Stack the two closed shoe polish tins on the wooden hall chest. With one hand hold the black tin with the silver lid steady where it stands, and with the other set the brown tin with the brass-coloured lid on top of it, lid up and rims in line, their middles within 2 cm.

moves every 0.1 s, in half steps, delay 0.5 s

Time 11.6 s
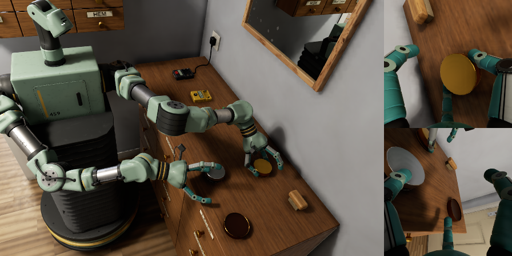C544 R535689384599516499507452413127t500428646i562536647m438536647e408693381 L592698409554571455417535456087t500545646i552470646m457473648e498640405

hold
L493476503
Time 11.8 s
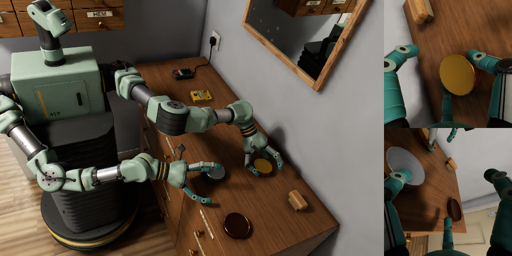C544 R535689384599516499507452413127t500428646i562536647m438536647e408693381 L592698409554571455417535456087t500543646i552470646m457472648e498640405

Rt500497500 L486456503
L467436504
L445432506500502500500
Rt500497499 L414446510500504500500
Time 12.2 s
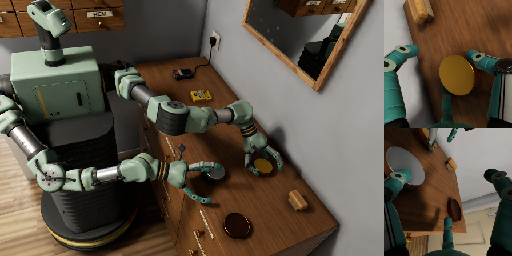C544 R535689384599515499507452413127t500428647i562536647m438536647e408693381 L592698409554571455417535456087t500542646i552470646m457472648e498640405

L388466509500508500500
L373484500
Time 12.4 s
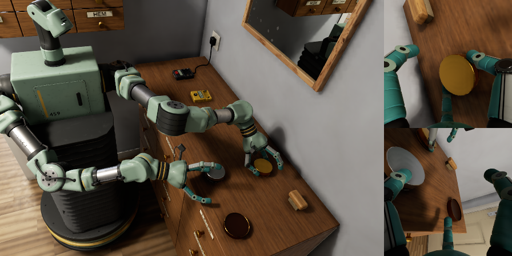C544 R535689384599516499507452413127t500428647i562536647m438536647e408693381 L592698409554571455417535456087t500542646i552470646m457472648e498640405

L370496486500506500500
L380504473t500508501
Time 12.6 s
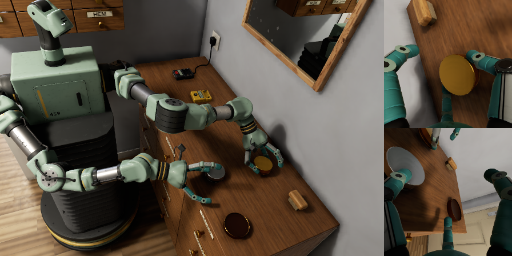C544 R535689384599516499507452413127t500428647i562536647m438536647e408693381 L590693409554571455417535456087t500542646i552470646m457472648e496636405

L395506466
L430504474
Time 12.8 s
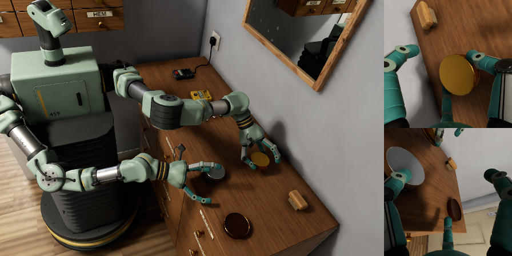C544 R535689384599516499507452413127t500428647i562536647m438536647e408693381 L585688409554571454417535456087t500542646i552470646m457471648e492632403

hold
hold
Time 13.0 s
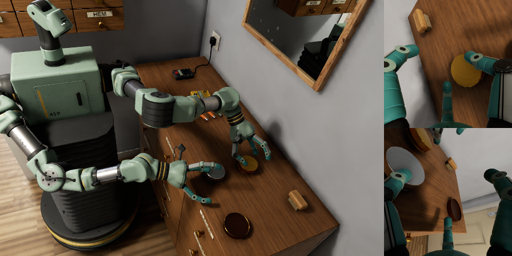C544 R535689384599515499507452413127t500428647i562536647m438536647e408693381 L575686410553571453416535458079t500537645i552470646m461477648e485628400

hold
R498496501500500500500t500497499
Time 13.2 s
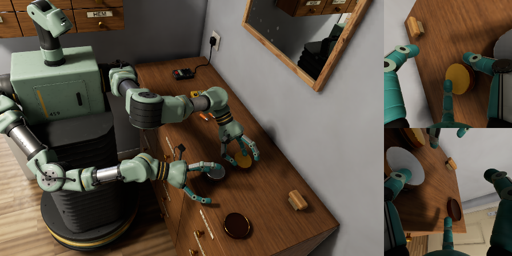C544 R535689384599515499507452413127t500428647i562536647m438536647e408693381 L562687407553570453416535459079t500540646i552470646m463479647e473627395

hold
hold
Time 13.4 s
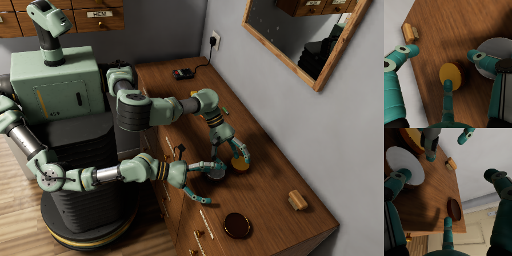C544 R535689384599515499507452413127t500428647i562536647m438536647e408693381 L556687404553570452416535459082t500545646i552470646m463479647e469627394

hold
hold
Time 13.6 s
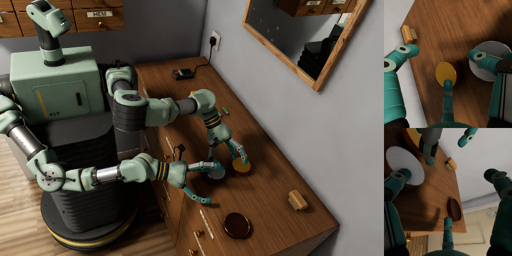C544 R535689384599515499507452413127t500428647i562536647m438536647e408693381 L556687404553571453416535459082t500545646i552470646m463479647e469627394

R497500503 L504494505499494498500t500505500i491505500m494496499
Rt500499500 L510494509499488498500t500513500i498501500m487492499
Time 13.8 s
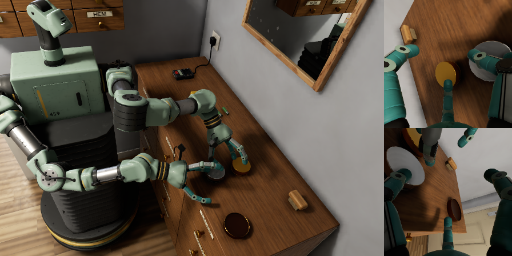C544 R535689384599516499507452413127t500428646i562536647m438536647e408693381 L556687404552571452416535459082t500545646i552470646m463479647e469627394

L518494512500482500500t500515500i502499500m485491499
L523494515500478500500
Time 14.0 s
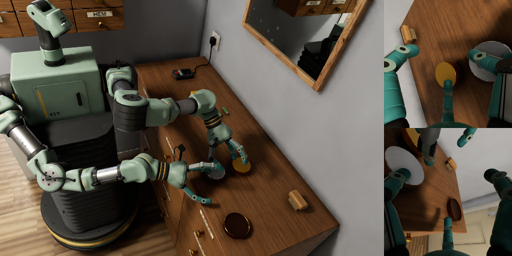C544 R535689384599516499507452412128t500427646i562536647m438536647e408693381 L556687404552571452416535459082t500545646i552470646m463479647e469627394

L530494516500472500500t500505500
R496500501 L535494519500468500500m498499500
L535494519502464499500
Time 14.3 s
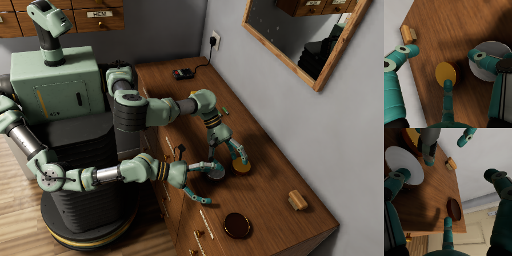C544 R535689384599515499507452413128t500427646i562536647m438536647e408693381 L556687404553571453416535458083t500547646i548472646m461477647e468628394

L535496519501464497500
L534502517501470497500
